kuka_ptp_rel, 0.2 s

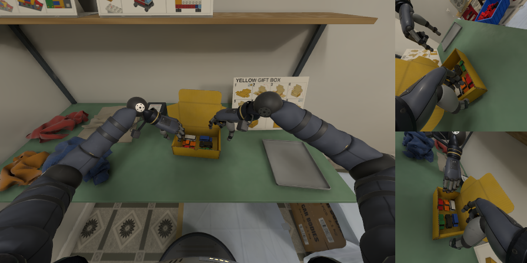R joints 64 46 -59 115 71 -66 12, 514 -92 177, 6 8 -99, 62 77 10, 52, tips 15 1 124, 15 93 125, 6 44 74, -10 40 66, -21 39 60. L joints 51 35 -45 92 83 -79 -59, 551 117 95, 21 -2 -98, 12 99 0, 36, tips 15 -21 124, 21 -73 126, 4 -72 125, -12 -73 121, -28 -75 110. Torso joints 661. Base. Head 0 46. Camera 131 0 575, 70 0 -72, 0 -100 0

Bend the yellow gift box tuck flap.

R: PTP_REL {A1 -0.02, A2 0.05, A3 0.02, A4 0.02, A5 0.03, A6 0.03, A7 -0.03}
R: GRIP(64.0)
R: SET_thumb({thumb_x 0.0, thumb_y -8.3, thumb_z 0.1})
R: SET_index({index_x 3.9, index_y 8.0, index_z 0.0})
R: SET_middle({middle_x -2.0, middle_y 11.0, middle_z 32.1})
R: SET_ring({ring_x -1.0, ring_y 1.0, ring_z 24.8})
R: SET_little({little_x 1.4, little_y -3.1, little_z 13.5})
L: GRIP(36.1)
